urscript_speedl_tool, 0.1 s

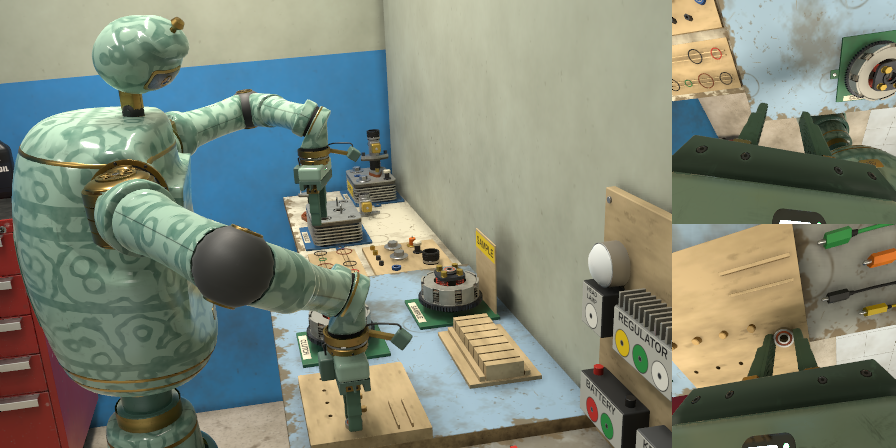R -21 643 997, 1 100 -1, 14 -1 -99, 26. L -72 475 1527, 0 100 0, -21 0 -98, 45. Base. Camera 1519, -2 31 95, 100 7 0

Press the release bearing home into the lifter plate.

speedl(in_tool([-0.002, -0.002, -0.059, 0.00, 0.00, 0.00]), a=5) # right
rq_move(214) # right
speedl(in_tool([0.000, 0.000, 0.000, 0.00, 0.00, 0.00]), a=5) # left
rq_move(150) # left
set_base([0.000, 0.000, 0.00])
